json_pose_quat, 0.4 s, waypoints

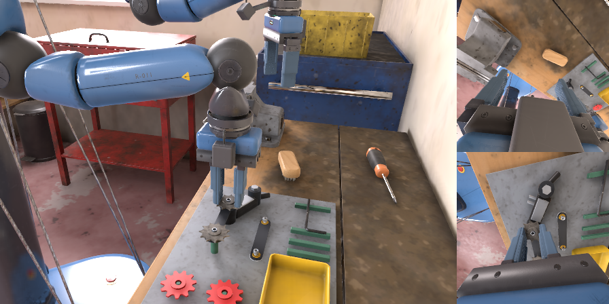R 478 -217 859, 0 0 -100, 98 -21 0, 26. L 574 47 1002, 0 0 -100, 29 -96 0, 94. Base. Camera 491 -740 1202, -3 89 -45, 100 4 2
{"right": {"position": [0.478, -0.217, 0.859], "rotation": [0.000, 0.778, 0.628, 0.001], "gripper": 0.026}, "left": {"position": [0.574, 0.047, 1.002], "rotation": [0.000, -0.990, -0.144, 0.000], "gripper": 0.094}, "base": [0.000, 0.000, 0.000]}

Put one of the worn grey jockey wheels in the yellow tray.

{"right": {"position": [0.478, -0.217, 0.860], "gripper": 0.000}, "left": {"position": [0.575, 0.047, 1.002]}}
